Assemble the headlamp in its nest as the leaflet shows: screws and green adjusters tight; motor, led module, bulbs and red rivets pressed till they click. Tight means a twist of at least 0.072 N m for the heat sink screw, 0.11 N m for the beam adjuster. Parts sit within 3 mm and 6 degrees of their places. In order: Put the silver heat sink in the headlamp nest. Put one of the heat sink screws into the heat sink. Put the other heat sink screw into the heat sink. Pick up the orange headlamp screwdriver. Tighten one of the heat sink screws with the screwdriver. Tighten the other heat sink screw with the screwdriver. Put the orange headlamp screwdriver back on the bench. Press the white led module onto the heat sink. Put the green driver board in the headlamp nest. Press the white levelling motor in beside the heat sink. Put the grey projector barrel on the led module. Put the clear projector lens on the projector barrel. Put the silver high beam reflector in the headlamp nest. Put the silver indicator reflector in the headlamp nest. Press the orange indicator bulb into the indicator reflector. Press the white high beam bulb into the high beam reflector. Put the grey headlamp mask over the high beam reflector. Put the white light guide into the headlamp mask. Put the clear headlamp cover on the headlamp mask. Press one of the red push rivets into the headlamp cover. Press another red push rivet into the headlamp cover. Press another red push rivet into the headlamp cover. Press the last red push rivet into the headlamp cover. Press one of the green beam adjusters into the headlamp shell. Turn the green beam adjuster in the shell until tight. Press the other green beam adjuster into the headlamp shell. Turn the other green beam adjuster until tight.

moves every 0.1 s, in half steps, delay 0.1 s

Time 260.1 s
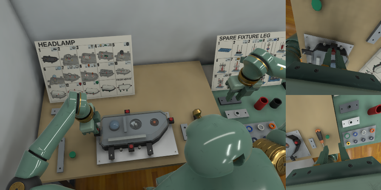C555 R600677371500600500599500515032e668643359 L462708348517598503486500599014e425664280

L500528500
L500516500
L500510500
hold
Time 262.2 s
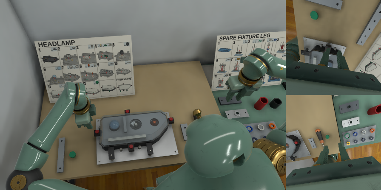C555 R600677371500600500599500515032e668643359 L455701352506600501486500599024e427659285

L486512506500500506500
L496506501
hold
hold
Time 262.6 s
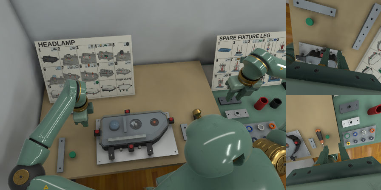C555 R600677371500600500599500515032e668643359 L451703355501600500486500599024e428659287

B499500501
B490499509
B475498523
R503496490502500501500 B463496535
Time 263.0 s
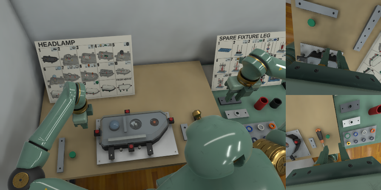C555 R599678369500600500599500517032e668643359 L450704350501600499484501599024e428659284

B459495539
R502500501 B464496533
B478498520
hold
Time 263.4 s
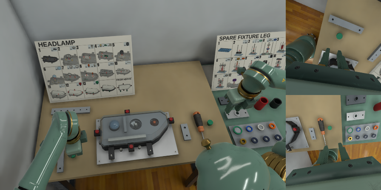C555 R596677356500600501596500527032e664643354 L450703321501600501473500596024e435659251

hold
hold
hold
hold
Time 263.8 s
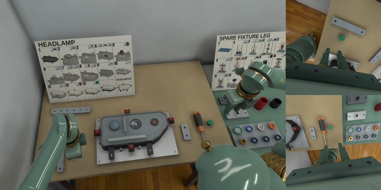C555 R595677356500600501596500527032e664643354 L449703321501600500473500596024e435659251

hold
hold
hold
hold
R499514504500510500508 L487504502500492500516
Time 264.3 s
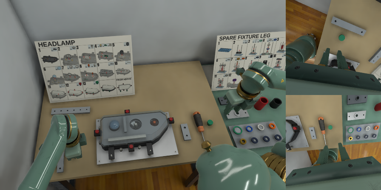C555 R595677356500600501596500527032e664643353 L449703321501600500473500596024e435659251

R497528510500524500500 L473512507500484500500
R495534511500544500500 L461518511500472500500
R494534513499560502500 L457520512499464502500
R496542513499576502500 L462526509499468502500
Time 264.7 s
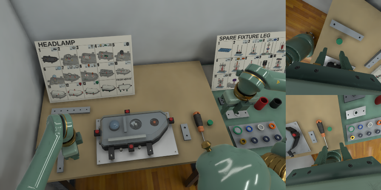C555 R595682358501600501600499509040e664646355 L444706323501600500462500592040e435660252

R495548517499590502500 L473528507501478502500
R492552519499598502500 L487524502501488502500
R492554519499600502500 L496516499
R495552517501598502500 L500508500500500500500
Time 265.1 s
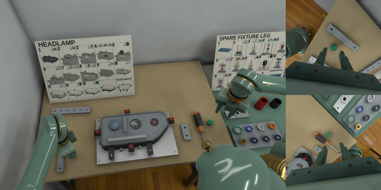C555 R593694362501600500579499439040e664653357 L438712325500600500446500584040e435663253

R495550515501594502500e498520506
R494544513501584502500e499514504
R495540511499572502500
R497540512500554500500
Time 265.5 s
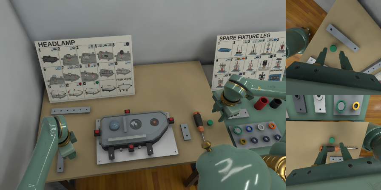C555 R592705365500600500524500403040e663657359 L438713325500600500446500584040e435664253

R497538510502536501500
R499530504502520501500
R499520502
R500510500
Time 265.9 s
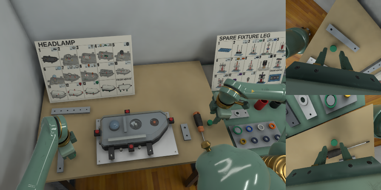C555 R591712367501600500501500400040e663659359 L438713325500600500446500584040e435664253

hold
hold
hold
hold
R499496498500484500500
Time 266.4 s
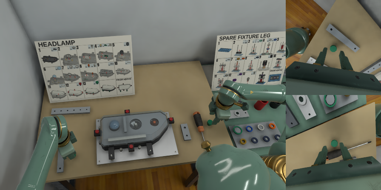C555 R591713367500600500501500400040e663660359 L438713325500600500446500584040e435664253

R499492498500468500500
R497490495500460500500
R497492495500460500500
R499502496498472499500
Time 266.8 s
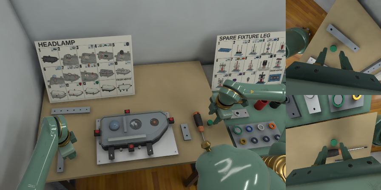C555 R591712367500600500524500403040e663659359 L438713325500600500446500584040e435664253

R501512498
R501510498499498502500
hold
hold
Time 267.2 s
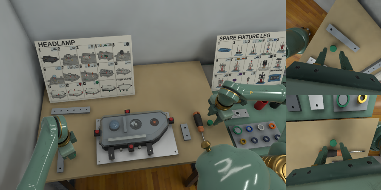C555 R591714366499600499533500405040e663660359 L438713325500600500446500584040e435664253

hold
R500498500
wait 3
R500512500501500498500
R500526500
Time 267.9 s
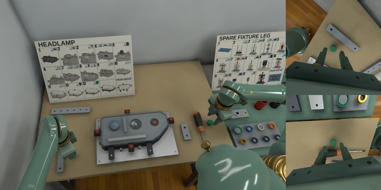C555 R590714366500600500532500405040e663660359 L438713325500600500446500584040e435664253

R500534500
R502536501
R502530499
R500520500502500501500
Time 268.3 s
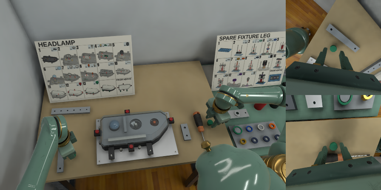C555 R591722367500600500533499405040e662663360 L438713325500600500446500584040e435664253

hold
R501502498
hold
hold
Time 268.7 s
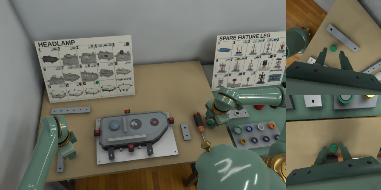C555 R591723366500600500533500405040e662663360 L438713325500600500446500584040e435664253

R500498500500500500460
hold
hold
hold
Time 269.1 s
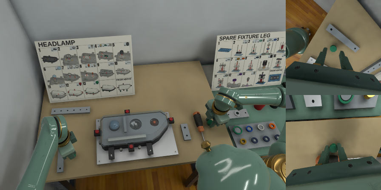C555 R591723367500600500533500405025e662663360 L438713325500600500446500584040e435664253

R501496498
R501480498
R499462498
R484446489500490500500
R464440481501476498500e465462519
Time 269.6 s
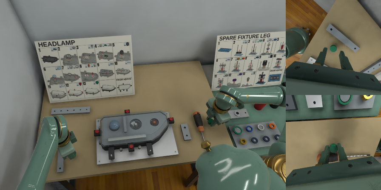C555 R590719366500600500532500405025e662662360 L438713325500600500446500584040e435664253

R437446467501444498500e436454531
R414458452500412500500e412452536
R403468446498396499500e397458536
R401474446498394499500
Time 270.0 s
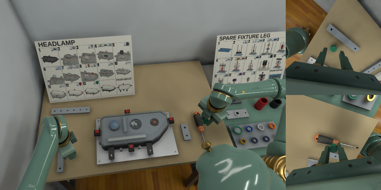C555 R577708360501600501568501426025e649653366 L438713325500600500446500584040e435664253

R400476445500392500500
R398478444500390500500
R396478442499390502500
R398478443499390502500
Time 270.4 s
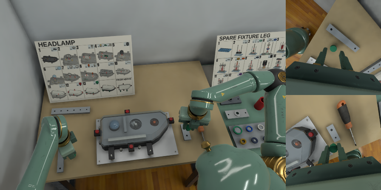C555 R556702348501600501600499498025e624644371 L438713325500600500446500584040e435664253

R401478446499392502500
R403480446500396500500
R409486450500408500500
R421496458499426502500
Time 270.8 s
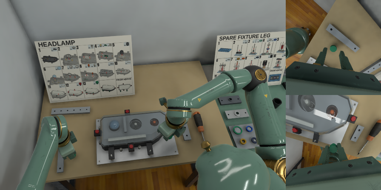C555 R531698335501600501564499577025e594637364 L438713325500600500446500584040e435664253

R437508465499452502500
R454520474499476502500
R473524486
R491522495
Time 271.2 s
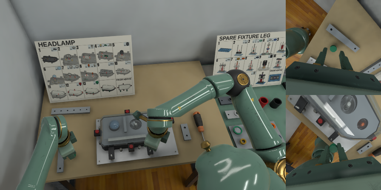C555 R520699329500600500538500592025e584638361 L438713325500600500446500584040e435664253

R500512500
hold
hold
hold
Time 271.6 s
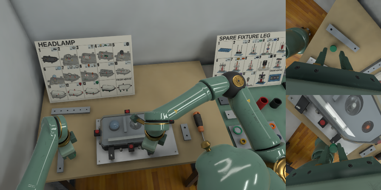C555 R518702329499600500537500593025e583640361 L438713325500600500446500584040e435664253

hold
R502512501
R502526499
R502528499
R502524499500506500500
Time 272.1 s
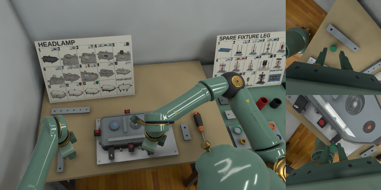C555 R519705329499600500538500593025e583642361 L438713325500600500446500584040e435664253

R501516498500544500500
R500510500499584502500
R500506500499602502500
R502506499498600501500
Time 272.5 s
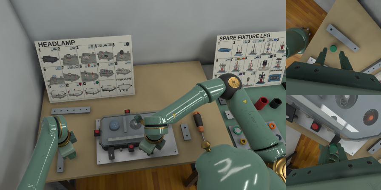C555 R519710329499600500566500575025e582645362 L438713325500600500446500584040e435664253

R501508498500586500500e496522505
R500508500500568500500
R500506500500560500500
R502506499500564500500
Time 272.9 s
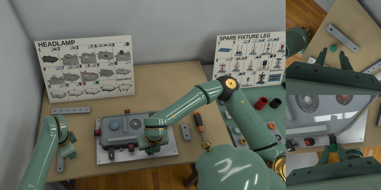C555 R519711329500600501598500520025e581649363 L438713325500600500446500584040e435664253

R502504501500584500500
R502504501499604502500
R502504501499614502500
R500504500499616502500
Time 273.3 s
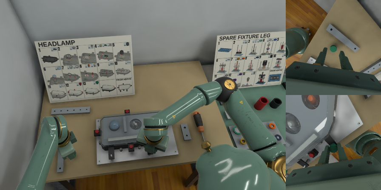C555 R519712329500600501586500450025e581652364 L438713325500600500446500584040e435664253

R500504500499616502500e498532506
R500504500499616502500
R500504500499618502500
R500504500499618502500
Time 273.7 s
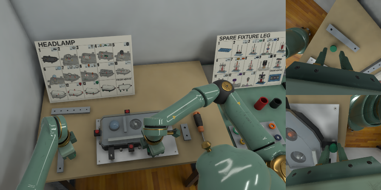C555 R519712328501600500527500404025e581657365 L438713325500600500446500584040e435664253

R499504502499616502500
R499504502499618502500
R499504502499614502500e498538501
R499504502499616502500
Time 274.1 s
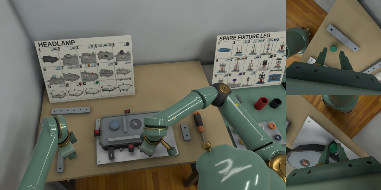C555 R519712328501600500442500418025e580662365 L438713325500600500446500584040e435664253

R499504502498618501500
R499504502498618501500
R499504502499616502500
R499504502499614502500
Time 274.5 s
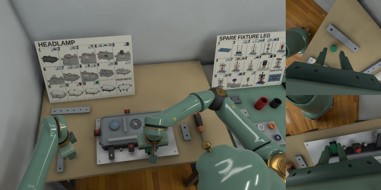C555 R519712328501600500400501492025e579669365 L438713325500600500446500584040e435663253

R499504502499616502500
R501504502499618502500e500516500
R501504502499616502500
R502504501499608502500
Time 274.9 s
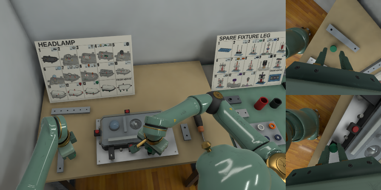C555 R519712328500600500430500572025e579674365 L438713325500600500446500584040e435664253

R502504501499568502500
R502504501500524500500
R502504501500504500500
hold
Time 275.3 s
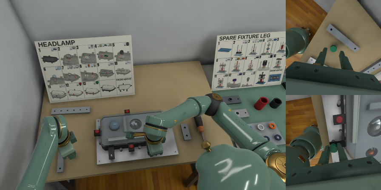C555 R519712328499600500476500597025e578677364 L438713325500600500446500584040e435664253

R500500500
hold
hold
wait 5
R500500500500500500514
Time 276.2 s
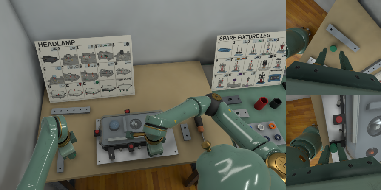C555 R519712328499600500475500597025e578677364 L438713325500600500446500584040e435664253

R500500500500500500510
hold
hold
hold
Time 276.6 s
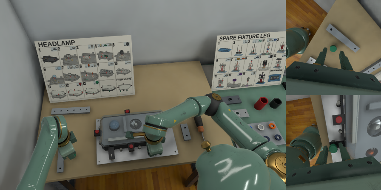C555 R518712329500600500475500597035e578677364 L438713325500600500446500584040e435664253

R502498499500470500500
R502500499500424500500
R502500499502394501500
R502500499502386501500
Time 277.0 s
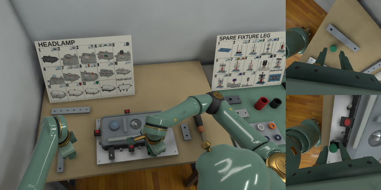C555 R519712328500600499442500581035e579675365 L438713325500600500446500584040e435664253

R501498498500384500500
R500498500501384498500
R500498500502384501500e502472501
R501498498502386501500
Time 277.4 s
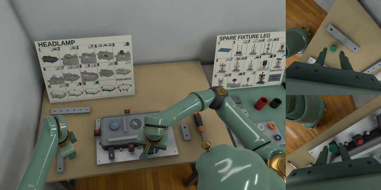C555 R519712328500600500400500497035e580666365 L438713325500600500446500584040e435664253

R502498499500386500500
R502498501500386500500
R500498500500386500500
R501498498500386500500
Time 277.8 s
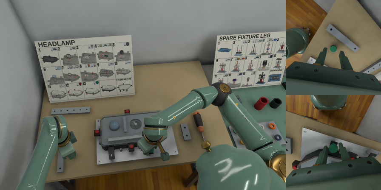C555 R519712329501600500430500429035e581661365 L438713325500600500446500584040e435664253

R501500498502384501500e502482499
R500500500502386501500
R500498500500386500500
R500498500500384500500
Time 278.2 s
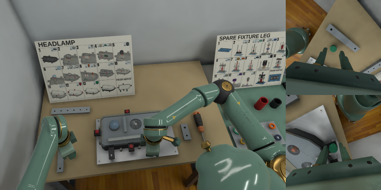C555 R519712329500600500509500400035e581656365 L438713325500600500446500584040e435664253

R502498499500384500500
R501498498501386498500
R500498500502388501500
R500500500500386500500
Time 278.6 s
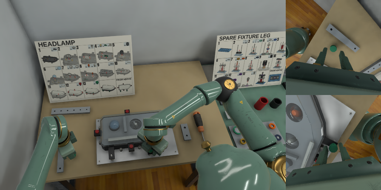C555 R519712328501600501582500443035e581650364 L438713325500600500446500584040e435664253

R502498499500384500500
R501500498500384500500
R500498500502386501500e501494498
R501498498502386499500
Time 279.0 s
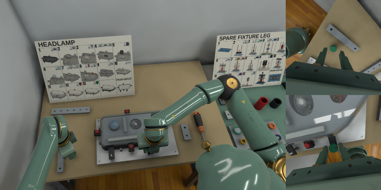C555 R519712329499600500597500526035e582646363 L438713325500600500446500584040e435664253

R502500499501384498500
R501500498501386498500
R500498500500416500500
R500498500500464500500
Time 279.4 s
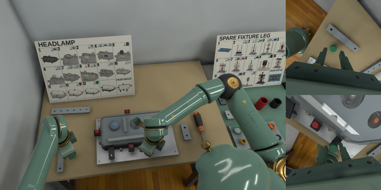C555 R519712328500600500545500589035e582644362 L438713325500600500446500584040e435664253

hold
R502500499500500500500
hold
R501498498500500500479
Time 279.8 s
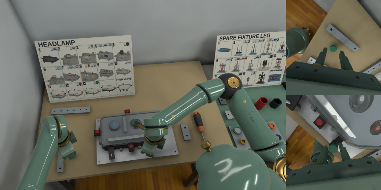C555 R519712329499600500537500593035e582644362 L438713325500600500446500584040e435664253

hold
hold
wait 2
R500500500500530500500
R500500500500578500500
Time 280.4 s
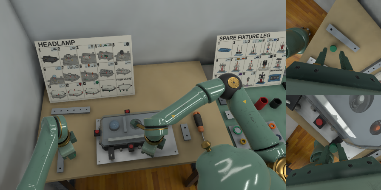C555 R519712329500600500537500593025e582644362 L438713325500600500446500584040e435664253

R500500500500606500500
R500500500499614502500
R500500500499616502500
R500500500499616502500
